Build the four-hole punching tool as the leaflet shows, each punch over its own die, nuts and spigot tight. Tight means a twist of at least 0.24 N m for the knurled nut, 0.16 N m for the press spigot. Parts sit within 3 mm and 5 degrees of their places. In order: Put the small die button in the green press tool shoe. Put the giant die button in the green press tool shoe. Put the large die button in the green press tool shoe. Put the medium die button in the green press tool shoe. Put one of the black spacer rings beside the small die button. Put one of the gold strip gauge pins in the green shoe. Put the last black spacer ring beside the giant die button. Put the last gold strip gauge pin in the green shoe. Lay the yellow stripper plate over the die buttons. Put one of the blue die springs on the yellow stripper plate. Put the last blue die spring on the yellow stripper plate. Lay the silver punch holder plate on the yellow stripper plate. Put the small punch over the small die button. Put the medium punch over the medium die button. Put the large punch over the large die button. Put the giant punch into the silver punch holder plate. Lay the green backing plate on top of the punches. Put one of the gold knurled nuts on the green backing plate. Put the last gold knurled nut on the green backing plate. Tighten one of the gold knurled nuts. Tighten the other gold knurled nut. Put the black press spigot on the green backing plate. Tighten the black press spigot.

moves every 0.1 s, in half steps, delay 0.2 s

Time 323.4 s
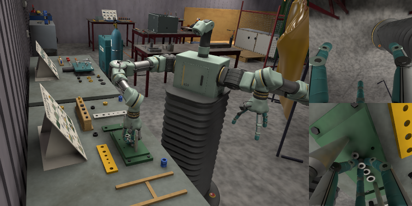C524 R484674514497600505417494555019t500485646i516509648m484509648e457598574 L621630488500600500418500558142t500582647i571459647m429459647e686592504

R499482504
R498464503t500499500
R498434503t500498500i500499500
R496410505
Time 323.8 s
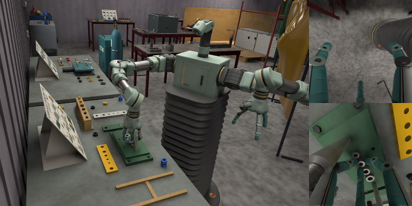C524 R484673514496600505415494552022t500483646i518511647m483510647e457596574 L621630488500600500418500558142t500582647i571459647m429459647e686592504

R480398513
R458406523
R430444540498498499500
R409486551
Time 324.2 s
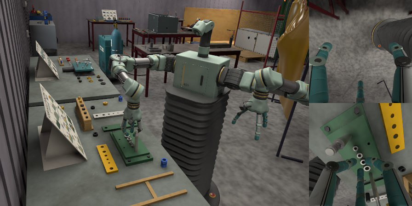C524 R482658515496600505415494552023t500481646i518510647m483510647e456586577 L621630488500600500418500558142t500582647i571459647m429459647e686592504

R394522558497496498500
R387536557497494498500
R384542560495494496500
R385544559495494496500
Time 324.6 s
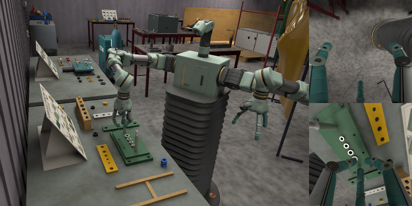C524 R465655523497600503414496551023t500481646i518510647m483510647e448586591 L621630488500600500418500558142t500582647i571459647m429459647e686592504

R390544560
R394544560498496499500
R401542555
R411544548498498499500
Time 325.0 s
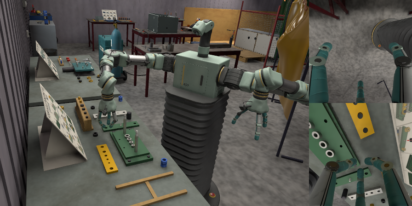C524 R445664533500600501412499548023t500481646i518510647m483510647e443591603 L621630488500600500418500558142t500582647i571459647m429459647e686592504

R439542534
R468538519
R490524507
R498510503499500502500
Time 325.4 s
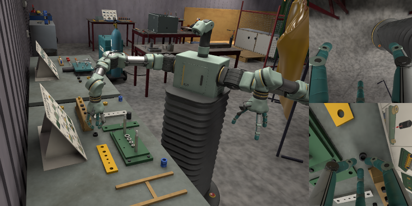C524 R431672541501600501412500547023t500481646i518510647m483510647e441596608 L621630488500600500418500558142t500582647i571459647m429459647e686592504

hold
hold
hold
R500506500t500491501i507504500m493504500
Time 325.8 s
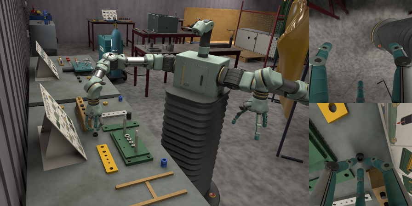C524 R430674541500600500412500547023t500481646i518510647m483510647e441597609 L621630488500600500418500558142t500582647i571459647m429459647e686592504

R501516498t500490501i508505500m492505500
R503532500
R504540501t500496500m496502500
R503538502
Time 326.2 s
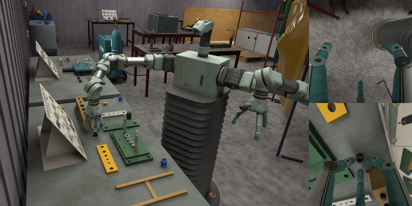C524 R430676541500600500412500547038t500473647i523513647m477513647e441598608 L621630488500600500418500558142t500582647i571459647m429459647e686592504

R502526501
R500514503
hold
hold
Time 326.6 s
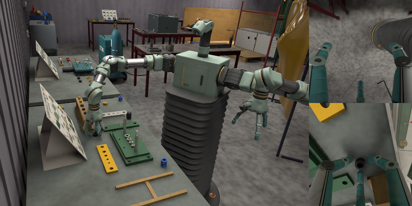C524 R431683541500600500412500547043t500470647i526515647m475515647e442602607 L621630488500600500418500558142t500582647i571459647m429459647e686592504

hold
Rt500506500i495497500m505497500
hold
Rt500506500i495497500
Rt500506500i495497500m505497500
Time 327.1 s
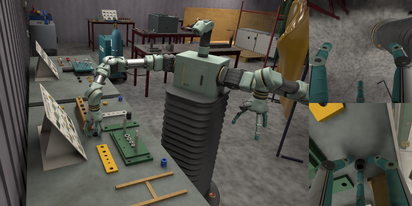C524 R430683541500600500412500547036t500475647i523513647m478513647e442602607 L621630488500600500418500558142t500582647i571459647m429459647e686592504

Rt500506500i495497500m505497500
Rt500506500i495497500m505497500
Rt500506500i495497500m505497500
Rt500503498i496498498m504498498
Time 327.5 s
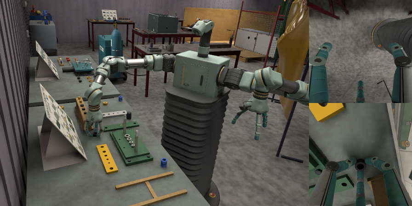C524 R430683541500600500412500547024t500481648i518510648m482510647e442602607 L621630488500600500418500558142t500582647i571459647m429459647e686592504

Rt500507496i491495495m509495495
Rt500511494i486492492m514492492
Rt500512495i486492492m515491492
Rt500511495
hold
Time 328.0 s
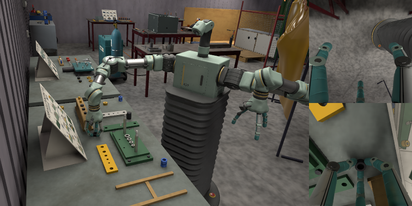C524 R430683541500600500412500547021t500482646i516509646m483510647e442602607 L621630488500600500418500558142t500582647i571459647m429459647e686592504

hold
R500484503
R503468502
R516444492
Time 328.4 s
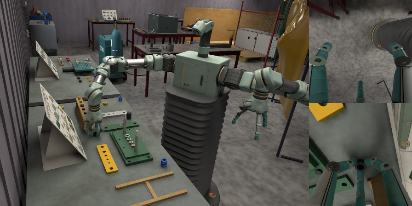C524 R430683541500600500412500547021t500482646i516509646m483510647e442602607 L621630488500600500418500558142t500582647i571459647m429459647e686592504

R534426481
R556422462500498500500
R573426450500496500500
R585432441500494500500
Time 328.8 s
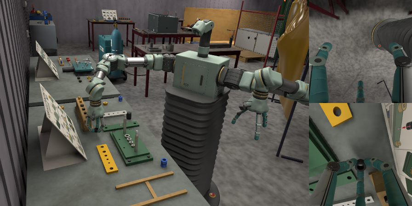C524 R435672537500600500412500547021t500482646i516509646m483510647e442595606 L621630488500600500418500558142t500582647i571459647m429459647e686592504

R590434438500494500500
R594438438500492500500
R596438440500492500500
R594438438500492500500
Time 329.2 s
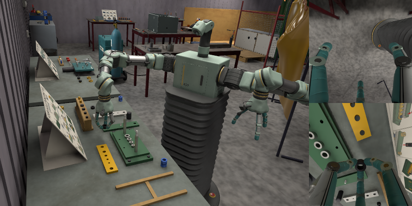C524 R451660526500600500410500543021t500482646i516509646m483510647e446589596 L621630488500600500418500558142t500582647i571459647m429459647e686592504

R594438436500492500500i487494494
R594438436500492500500
R594440438498492499500e551476423
R594440438498492499500
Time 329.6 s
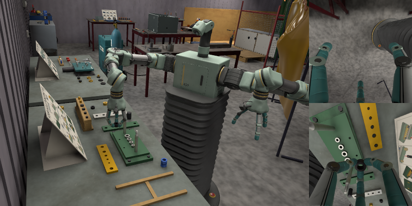C524 R468650514499600500408499539021t500483646i516509646m483510647e453582583 L621630488500600500418500558142t500582647i571459647m429459647e686592504

R593444440498494499500
R589462442500496500500
R579484449
R553508467500498500500
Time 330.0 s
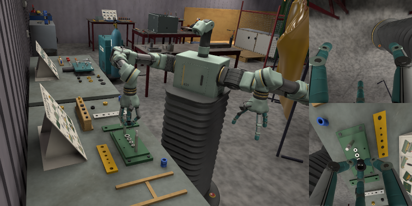C524 R484640503500600500406500535021t500483646i516509646m483510647e463578570 L621630488500600500418500558142t500582647i571459647m429459647e686592504

R525522484
R504520498
hold
hold
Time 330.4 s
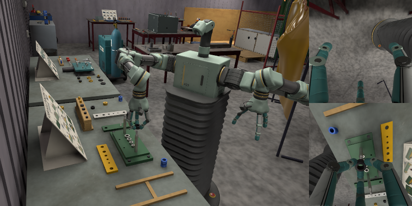C524 R491643498500600500406499534021t500483646i516509646m483510647e468579565 L621630488500600500418500558142t500582647i571459647m429459647e686592504

hold
hold
hold
hold
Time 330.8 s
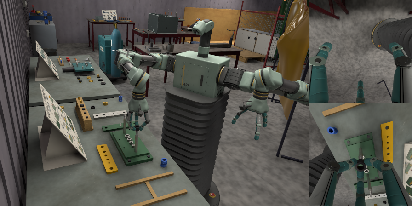C524 R491643498500600500406500534021t500483646i516509646m483510647e467580565 L621630488500600500418500558142t500582647i571459647m429459647e686592504

hold
R498508503503500500500
R498518503504500501500
R498534503504500501500
R498546503503500500500
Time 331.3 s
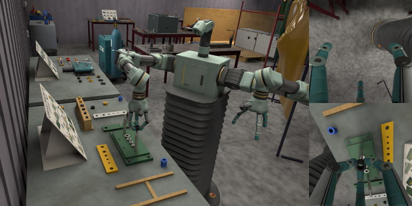C524 R491644498500600501406499534021t500483646i516509646m483510647e468581564 L621630488500600500418500558142t500582647i571459647m429459647e686592504

R498554503
R499556504
R501556506
R501560506
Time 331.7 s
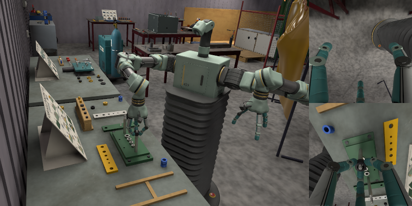C524 R490653498500600503406499534021t500483646i516509646m483510647e468586563 L621630488500600500418500558142t500582647i571459647m429459647e686592504

R501560506
R501558506
R501548506
R501536506m515491492
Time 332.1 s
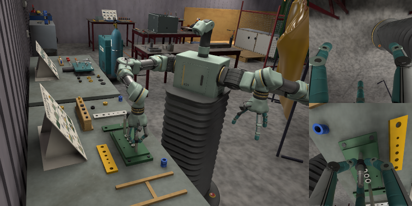C524 R491663498500600503406499534021t500483646i516509646m483510647e467591562 L621630488500600500418500558142t500582647i571459647m429459647e686592504

R500520507
hold
hold
hold
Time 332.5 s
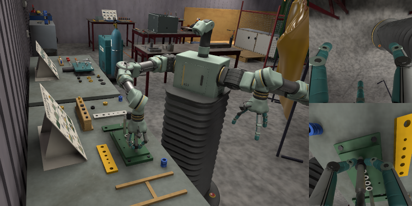C524 R491670498500600503406499534021t500482646i516509646m483510647e467596562 L621630488500600500418500558142t500582647i571459647m429459647e686592504

R500496503500502500500t500508497i490496496m512493494
R499496502500504500500t500503499i496499499m504498498
R500496500500506500500t500499500i501500500m499500500
R500496500500506500500t500498500i502501500m498501500
R500496500500506500500t500497500i503502500m498501500
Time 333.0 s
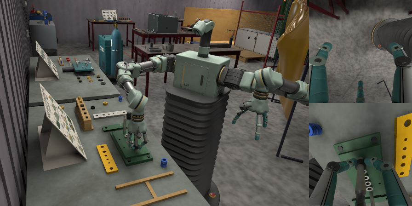C524 R491670498500600503407499536022t500482647i517510647m482510647e467596562 L621630488500600500418500558142t500582647i571459647m429459647e686592504

R499492502500506500500t500496500i503502500m497502500
R500480503t500495500i504502500m497502500
R502462504
R500434503
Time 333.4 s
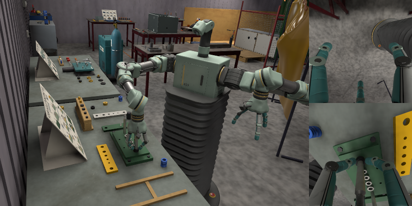C524 R491670498500600503408499539030t500478647i520511647m480512647e468596562 L621630488500600500418500558142t500582647i571459647m429459647e686592504

R497408500
R498386499
R499376504
R486382522500502500500e496436519
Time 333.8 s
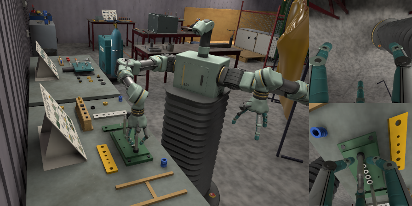C524 R490658497500600503408499539035t500475647i522512647m478513647e468587563 L621630488500600500418500558142t500582647i571459647m429459647e686592504

R463398545500504500500
R433434572500510500500
R416468592500516500500
R411496598500524500500
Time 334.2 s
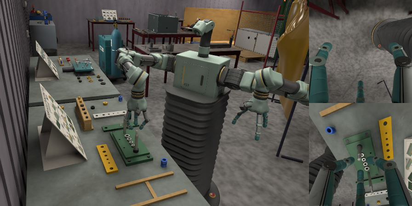C524 R487638502500600502409499541035t500475647i522512647m478513647e464576570 L621630488500600500418500558142t500582647i571459647m429459647e686592504

R415508599500528500500
R418512599502532501500
R418512601502534501500
R416510602502536501500
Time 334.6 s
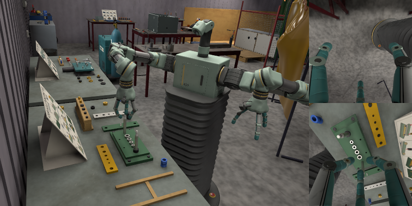C524 R471637518500600502416499554035t500475647i522512647m478513647e451576588 L621630488500600500418500558142t500582647i571459647m429459647e686592504

R412508604500538500500
R410510602500542500500
R410514602500542500500
R411516601500544500500
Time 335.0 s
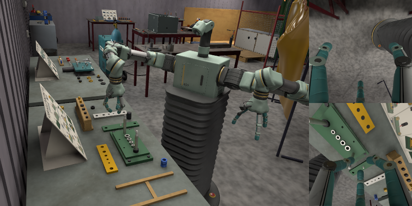C524 R456640536500600502430498571035t500475647i522512647m478513647e444578607 L621630488500600500418500558142t500582647i571459647m429459647e686592504

R411516601500544500500
R413518602502544501500
R414518601500542503500
R414516601500542503500
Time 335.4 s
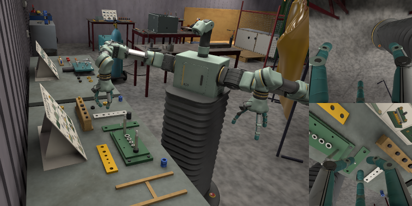C524 R440643554501600502452499588035t500475647i522512647m478513647e440582626 L621630488500600500418500558142t500582647i571459647m429459647e686592504

R415512599499542502500
R411510598500540500500
R408512598500538500500
R407516600499534502500
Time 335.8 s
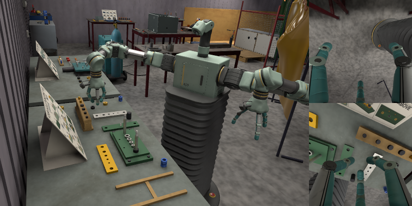C524 R425646572500600501476499597035t500475647i522512647m478513647e441586641 L621630488500600500418500558142t500582647i571459647m429459647e686592504

R407518603499532502500
R410514602499528502500
R414512601502524501500
R423514595502518501500
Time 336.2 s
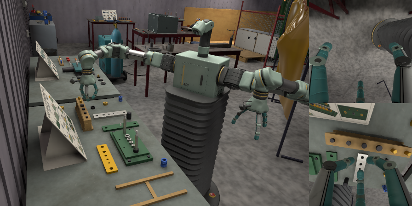C524 R408649589501600500497500600035t500475647i522512647m478513647e442590652 L621630488500600500418500558142t500582647i571459647m429459647e686592504

R433520585500514503500
R454528561
R475532534
R493524512
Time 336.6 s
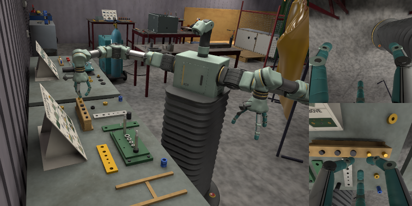C524 R394652606501600500509499600035t500475647i522512647m478513647e443592656 L620630488500600500418500558142t500582647i571459647m429459647e686592504

hold
R503500500500500500500
hold
hold
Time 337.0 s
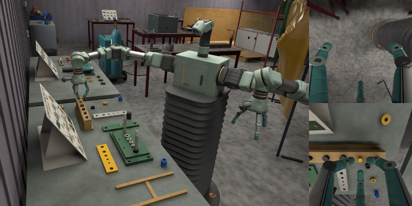C524 R392657608500600501509499600035t500475647i522512647m478513647e443593656 L620630488500600500418500558142t500582647i571459647m429459647e686592504

hold
hold
hold
R504496501
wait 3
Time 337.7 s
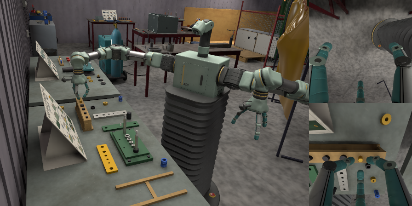C524 R392657608500600501509499600035t500475647i522512647m478513647e443593656 L620630488500600500418500558142t500582647i571459647m429459647e686592504

R504504501t500501499i498500499m502499499
R504512501t500505499i494497498m506496498
R507526500t500501500i499500500m501499500
R507534500t500504499i495497498m505497498
R506534499499500502500t500499501i501501501m499501501
